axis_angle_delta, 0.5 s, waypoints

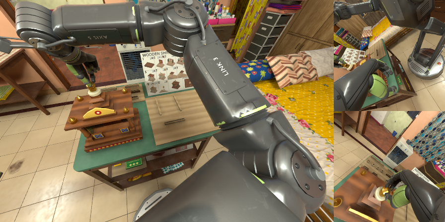R 571 -8 1092, 0 -1 -100, 95 -31 1, 13, tips 15 35 122, 24 63 125, 5 64 125, -10 40 58, -21 40 52. L 367 292 1039, -2 1 -100, 23 97 0, 33, tips 15 -23 124, 24 -71 125, 6 -71 126, -10 -40 66, -21 -39 60. Base. Head -34 48. Camera 87 -42 1350, 55 -38 -74, -56 -83 0

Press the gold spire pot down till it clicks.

right position: -0.2 0.1 -1.8; rotation: -0.16 0.97 0.16 0.3; gripper: 0.0; thumb: 0.3 2.0 -0.8; index: -0.2 -1.3 -0.4; middle: 0.1 -1.3 -0.5; ring: -0.1 0.1 -0.1; little: 0.0 0.1 -0.2
left position: -0.1 0.0 0.0; rotation: 0.87 0.49 -0.03 0.1; gripper: 3.3; thumb: 0.1 -0.1 0.0; index: 0.0 0.1 0.0; middle: 0.0 0.0 0.0; ring: 0.0 0.0 0.0; little: 0.0 0.0 -0.1
base: 0.0 0.0 0.0
head: 0.1 0.0
